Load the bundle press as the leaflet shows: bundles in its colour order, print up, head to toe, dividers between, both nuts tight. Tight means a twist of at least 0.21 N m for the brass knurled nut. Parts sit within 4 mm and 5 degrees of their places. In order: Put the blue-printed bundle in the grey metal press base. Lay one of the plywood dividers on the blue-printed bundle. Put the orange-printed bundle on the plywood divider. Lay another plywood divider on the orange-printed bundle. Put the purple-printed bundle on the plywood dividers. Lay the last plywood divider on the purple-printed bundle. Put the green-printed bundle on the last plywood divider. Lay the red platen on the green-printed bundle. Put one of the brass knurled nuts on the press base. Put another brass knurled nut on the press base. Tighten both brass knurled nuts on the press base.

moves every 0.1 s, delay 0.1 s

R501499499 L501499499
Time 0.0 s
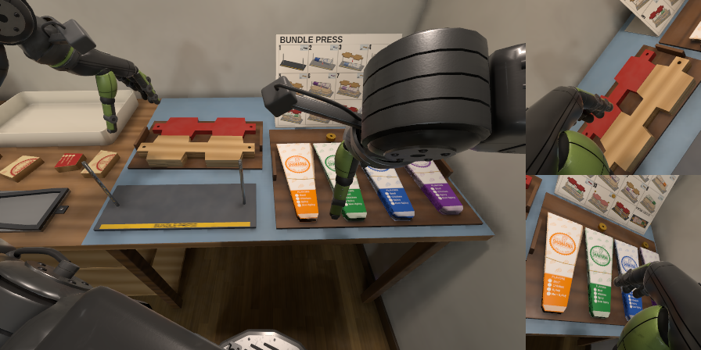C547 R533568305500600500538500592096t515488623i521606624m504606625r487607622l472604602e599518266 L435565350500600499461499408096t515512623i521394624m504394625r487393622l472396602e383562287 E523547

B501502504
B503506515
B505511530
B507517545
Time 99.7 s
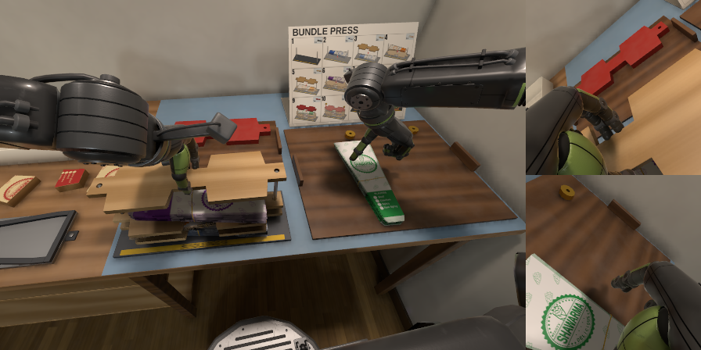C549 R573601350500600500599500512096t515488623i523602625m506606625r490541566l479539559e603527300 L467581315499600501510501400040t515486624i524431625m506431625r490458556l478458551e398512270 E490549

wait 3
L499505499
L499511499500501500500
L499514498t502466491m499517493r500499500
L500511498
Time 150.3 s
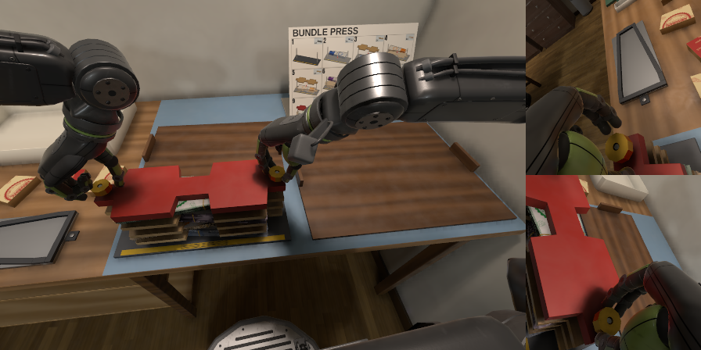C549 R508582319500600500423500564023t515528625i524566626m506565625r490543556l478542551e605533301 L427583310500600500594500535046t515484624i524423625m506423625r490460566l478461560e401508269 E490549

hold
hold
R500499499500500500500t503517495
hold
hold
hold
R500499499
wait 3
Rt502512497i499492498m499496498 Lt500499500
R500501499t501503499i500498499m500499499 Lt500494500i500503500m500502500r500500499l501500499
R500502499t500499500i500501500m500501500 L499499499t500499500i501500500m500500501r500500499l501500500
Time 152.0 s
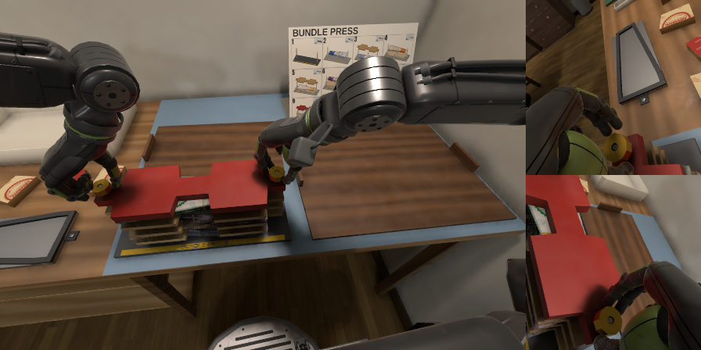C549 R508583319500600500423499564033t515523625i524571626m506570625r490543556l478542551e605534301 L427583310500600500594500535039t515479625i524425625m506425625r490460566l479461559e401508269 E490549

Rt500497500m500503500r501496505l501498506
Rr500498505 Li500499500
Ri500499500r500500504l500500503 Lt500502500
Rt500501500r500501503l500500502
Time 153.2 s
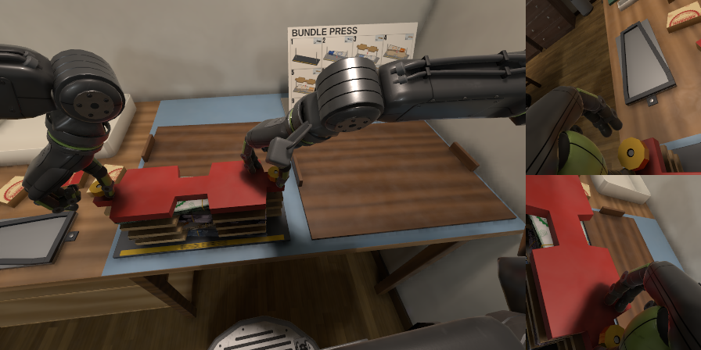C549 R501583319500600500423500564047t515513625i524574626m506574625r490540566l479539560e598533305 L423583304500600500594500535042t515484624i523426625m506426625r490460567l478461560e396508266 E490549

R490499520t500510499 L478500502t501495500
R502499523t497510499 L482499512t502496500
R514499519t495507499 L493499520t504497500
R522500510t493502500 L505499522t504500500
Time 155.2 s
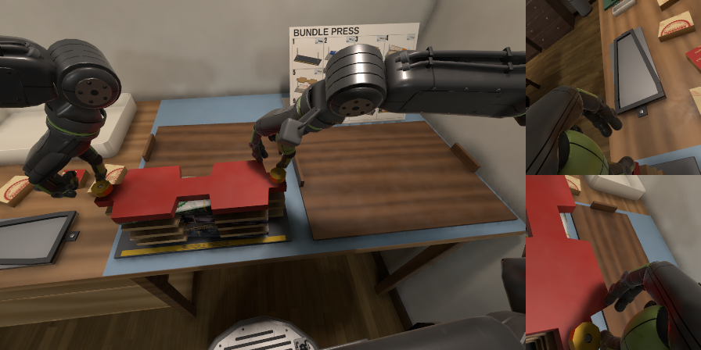C549 R507583325500600500423500564031t512528623i524574626m506574625r490540566l479539560e602534302 L421583311500600500594500535034t519475624i523426625m506426625r490460567l478461560e397510266 E490549

R488498479t503489501 L510499478t495508501
R479498486t507494501 L499500476
R476499499t509500501 L487500481t493499500e489499486
R480499512t508505500 L480500490t496497499e487501485
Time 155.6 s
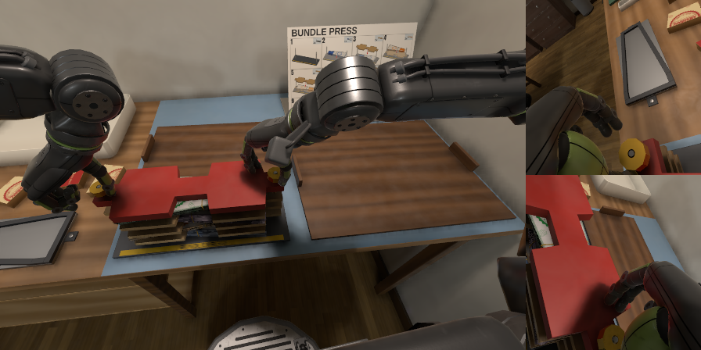C549 R501583319500600500423500564049t511510624i524574626m506574625r490540566l479539560e598533305 L423583304499600500594500535046t516487625i523426625m506426625r490460567l478461560e396509266 E490549

R491499521t505509500 L479500503t498495499e490503490
R502499523t501511500 L483500513t501494500
R514499519t496510500 L493499520t503496500
R522500511t494506500 L504499522t506498501
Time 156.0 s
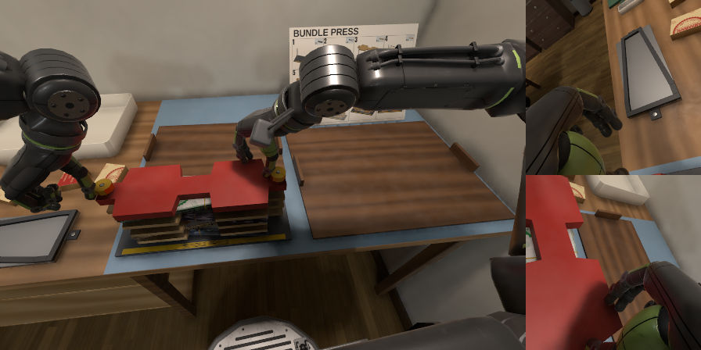C549 R500582327500600500423500564037t524523624i524574626m506574625r490540566l479539560e597533308 L416583307500600500594500535037t509478624i523426625m506426625r490460567l478461560e393510263 E490549

R525501499t492500500 L516499518t507502501
R522501488t491495500e517501487 L523499509t506506501
R512501479t493489501e509498492 L525499496t503509501
R500500474t497487501e500496499 L521499485t499509501
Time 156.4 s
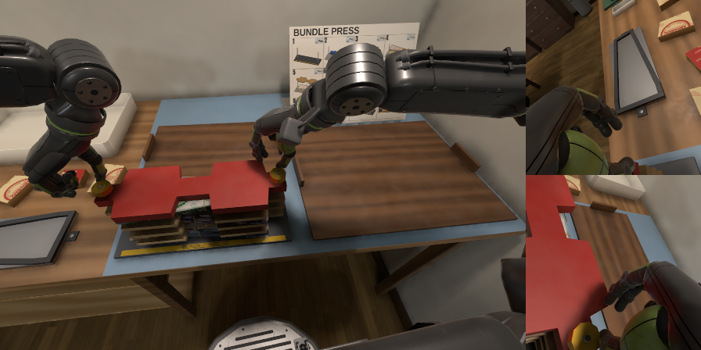C549 R507582325500600500423500564030t513529623i524574626m506574625r490540566l479539560e602534302 L421583311500600500594500535035t520476624i523426625m506426625r490460567l478461560e397510266 E490549

R488499478t502488501e489493506 L510499478t495507501
R479499487t507493501e481494512 L498499476t494504500
R476499500t509499501 L486500481t494499499
R480499512t509505501 L479501490t496496499
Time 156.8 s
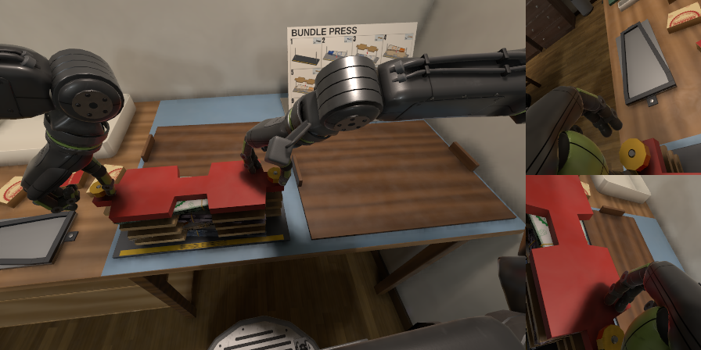C549 R500583320500600500423500564051t512508624i524574626m506574625r490540566l479539560e596532307 L422583303500600500594500535046t515487625i523426625m506426625r490460567l478461560e394509264 E490549

R490499520t505510500 L479500503t498495499
R502499523t501512500 L484499513t501494500
R514499519t496511500 L494499520t503495500
R522500511t494506500 L504499522t505497501
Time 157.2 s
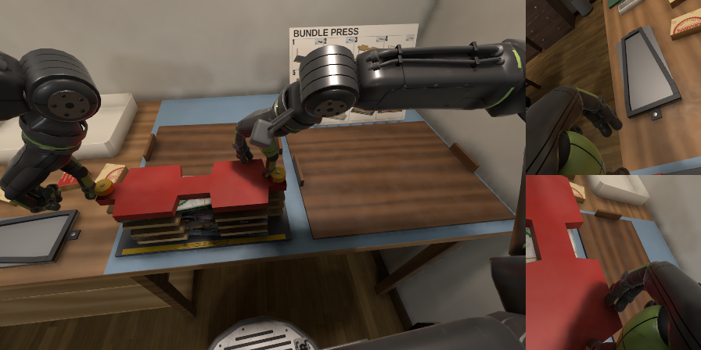C549 R500582327500600500423500564037t523522624i524574626m506574625r490540566l479539560e597533308 L416583307500600500594500535037t510478623i523426625m506426625r490460567l478461560e393511263 E490549

R525501499t492501500 L515499518t506501501
R521501487t492496500 L523499509t505505501
R512501478t494491501 L526499497t503509501
R505500474t498487502e504495495 L524499488t498510501e511493506
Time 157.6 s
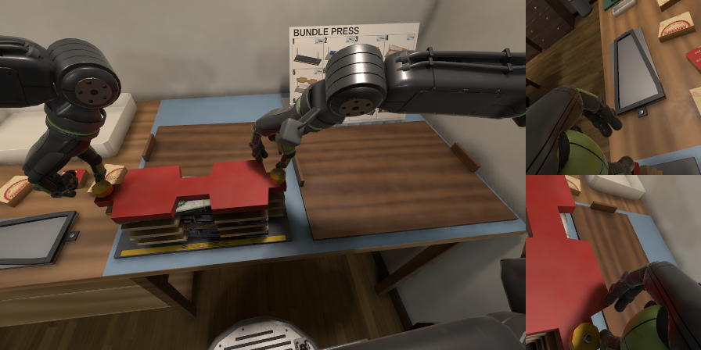C549 R506582325500600500423500564029t512530623i524574626m506574625r490540566l479539560e602535302 L421583311500600500594500535033t519474624i523426625m506426625r490460567l478461560e397510266 E490549

R503499479t503487502 L517499490t495509501
R503498488t507492501 L510499496t494505500
R502499496t504498500 L504500500t497499500
Rt503502500 Lt499497500
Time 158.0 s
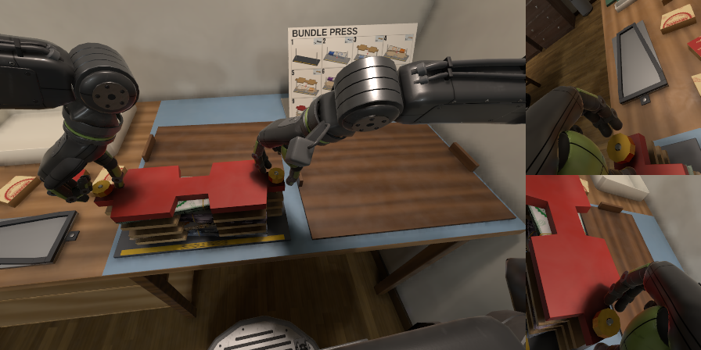C549 R508583319500600500423500564043t513516625i524574626m506574625r490540566l479539560e604534302 L427583310499600500594500535043t516485625i523426625m506426625r490460567l478461560e400509270 E490549

hold
hold
R500500499 L497499498
R500501500500498500500t500501500 L494499496
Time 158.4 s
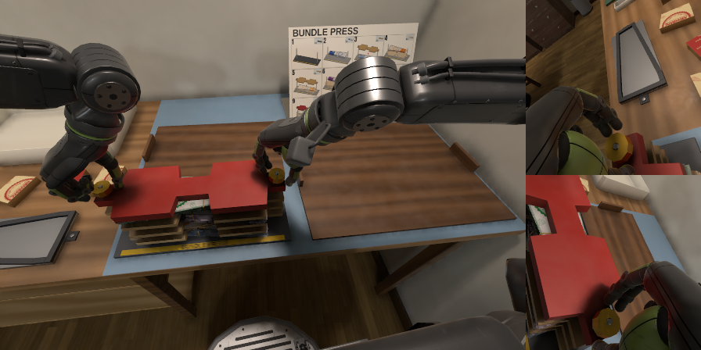C549 R508583319500600500423500564041t515519625i524574626m506574625r490540566l479539560e604534301 L427584309500600500594500535040t515481625i523426625m506426625r490460567l478461560e400509270 E490549

R500501500500489500500 L493499488
R500499500501479500500 L492499481
R500498499501470500500 L487499482t498496499
R499499499500463500500 L481500487t498493499
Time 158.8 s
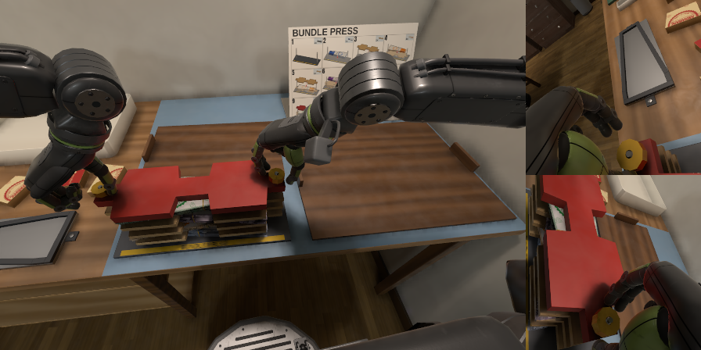C549 R508583319500600500411500545040t515519625i524574626m506574625r490540566l479539560e606536300 L424583304500600500594500535046t515487625i523426625m506426625r490460567l478461560e397509266 E490549

R499499500500458500500e496521508 L479500498t500491499
R499499500501456500500 L479499509t503492499
R500500500501455500500 L488499518t504495500
R500500500500455500500 L499499522t506498500
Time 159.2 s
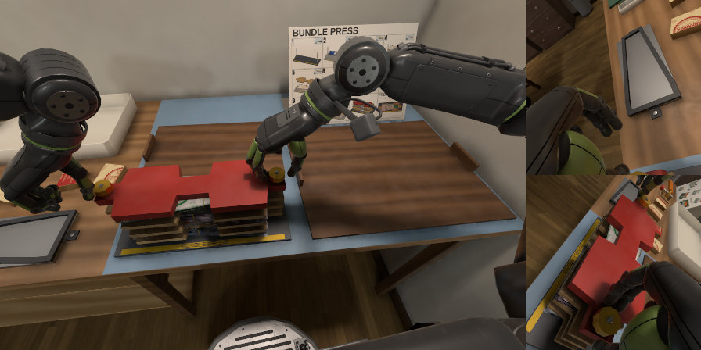C549 R508583319501600500401501484040t515519625i524574626m506574625r490540566l479539560e604543304 L416583305500600500594500535036t511477623i523426625m506426625r490460567l478461560e392510262 E490549

R500500500500462500500 L510499519t505502500
R500499500500471501500 L519499512t504505501e517495516
R501498499500482500500 L522499500t501506501
L521499488t498507501
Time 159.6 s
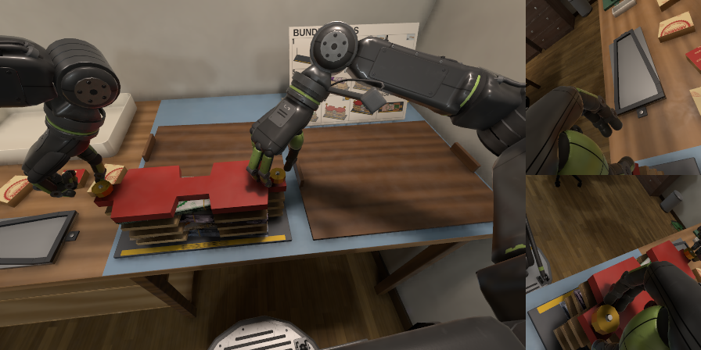C549 R508583319500600499423500436040t515519625i524574626m506574625r490540566l479539560e593547310 L422583311500600500594500535035t520476624i523426625m506426625r490460567l478461560e398509267 E490549

R501499498501499500500 L512499480t496506501
L502499476t493504500
L490499479t493499500
L481500486t493495499
